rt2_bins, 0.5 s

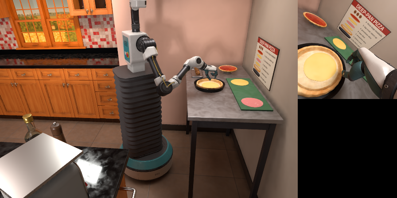R 477 -360 112, 30 -4 -95, 93 -19 30, 16, tips 15 25 124, 15 69 125, 7 43 74, -10 41 66, -21 39 60. Base. Camera -556 -1580 740, 33 83 -46, 92 -39 -5

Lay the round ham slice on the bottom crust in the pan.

0 150 34 127 128 133 81 212 128 128 128 128 128 128 128 128 128 128 128 128 128 128 128 128 128 128
